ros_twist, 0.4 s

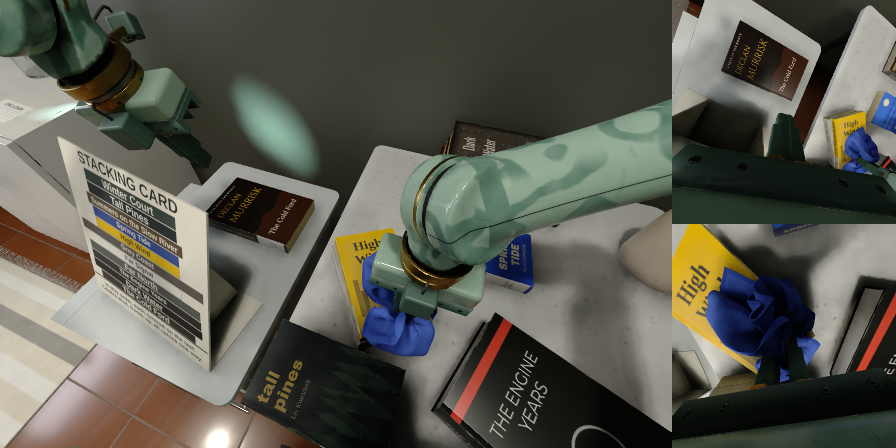R 386 -64 820, 1 0 -100, -22 -98 -1, 11. L 506 249 944, 29 -20 -93, -4 -98 20, 0. Base. Head 9 52. Camera 223 11 1191, 61 9 -78, 15 -99 0

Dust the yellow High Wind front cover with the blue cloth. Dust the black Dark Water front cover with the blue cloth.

right_twist: {linear: {x: 0.083, y: 0.110, z: -0.001}, angular: {x: 0.00, y: 0.00, z: 0.00}}
right_gripper: {position: 0.006}
left_twist: {linear: {x: 0.000, y: 0.000, z: 0.000}, angular: {x: 0.00, y: 0.00, z: 0.00}}
left_gripper: {position: 0.000}
cmd_vel: {linear: {x: 0.000, y: 0.000}, angular: {z: 0.000}}
head: {pan: 0.00, tilt: 0.00}
